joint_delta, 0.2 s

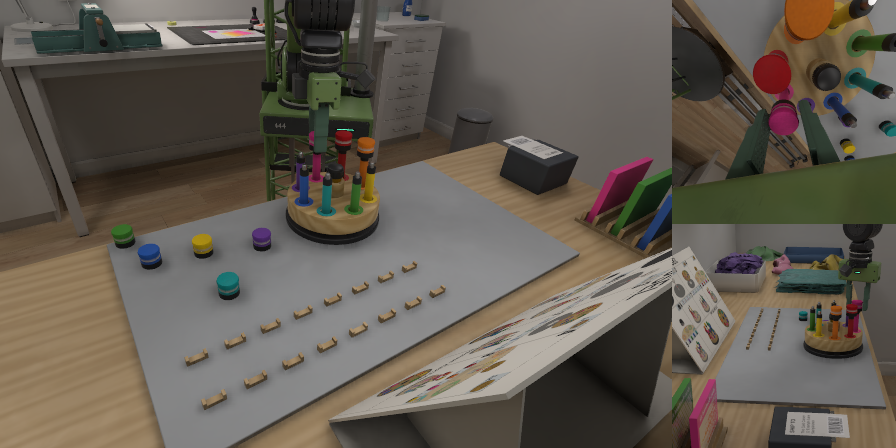R joints -6 25 120 0 35 82, 688 70 133, 0 0 -100, 97 25 0, 38. Torso joints 575. Base. Camera 1386 93 442, -82 3 -57, -1 100 6

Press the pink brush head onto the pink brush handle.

R500500500500500500503 B500500500
